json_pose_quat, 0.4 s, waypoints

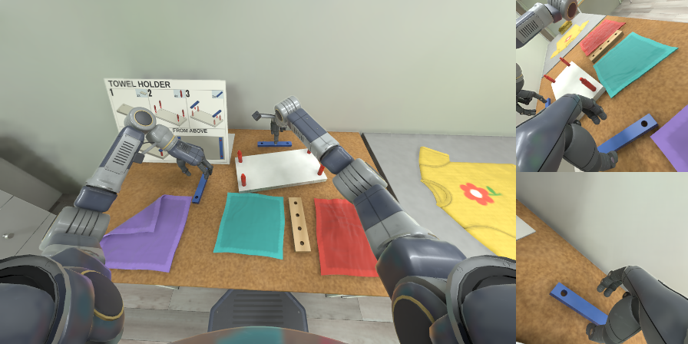R 726 -77 856, 0 0 -100, 100 4 0, 52, tips 15 13 124, 24 80 126, 6 80 126, -10 40 66, -22 39 59. L 495 224 873, 0 0 -100, 12 99 0, 53, tips 15 -13 124, 24 -81 126, 7 -81 125, -10 -41 66, -21 -39 59. Base. Head 0 52. Camera 110 1 1375, 62 0 -79, 0 -100 0
{"right": {"position": [0.726, -0.077, 0.856], "rotation": [0.004, 0.694, 0.720, 0.000], "gripper": 0.052, "thumb": [0.015, 0.013, 0.124], "index": [0.024, 0.080, 0.126], "middle": [0.006, 0.080, 0.126], "ring": [-0.010, 0.040, 0.066], "little": [-0.022, 0.039, 0.059]}, "left": {"position": [0.495, 0.224, 0.873], "rotation": [0.001, -0.060, -0.998, 0.002], "gripper": 0.053, "thumb": [0.015, -0.013, 0.124], "index": [0.024, -0.081, 0.126], "middle": [0.007, -0.081, 0.125], "ring": [-0.010, -0.041, 0.066], "little": [-0.021, -0.039, 0.059]}, "base": [0.000, 0.000, 0.000], "head": [0.001, 0.901]}

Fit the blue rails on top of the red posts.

{"right": {"middle": [0.006, 0.080, 0.125], "little": [-0.021, 0.039, 0.060]}, "left": {"position": [0.495, 0.224, 0.855], "rotation": [0.000, -0.059, -0.998, 0.001], "index": [0.023, -0.081, 0.126], "middle": [0.007, -0.080, 0.125], "ring": [-0.010, -0.041, 0.065], "little": [-0.022, -0.039, 0.059]}}
